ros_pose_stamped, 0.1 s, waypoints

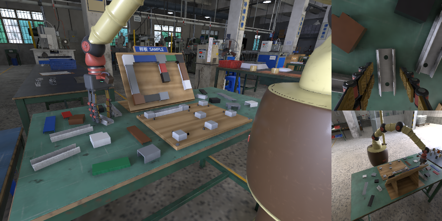R 732 275 28, 0 0 -100, 9 -100 0, 52. Base. Camera 98 597 307, 61 -71 -36, -75 -66 2
pose: {position: {x: 0.7319, y: 0.2753, z: 0.0285}, orientation: {x: 0.999, y: 0.044, z: 0.000, w: 0.002}}
gripper: {position: 0.0519}
base: {forward: 0.0000, left: 0.0000, turn_left: 0.000}

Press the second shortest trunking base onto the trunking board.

pose: {position: {x: 0.7325, y: 0.2750, z: 0.0242}, orientation: {x: 0.999, y: 0.046, z: 0.002, w: 0.003}}
base: {forward: 0.0005, left: -0.0006, turn_left: 0.000}
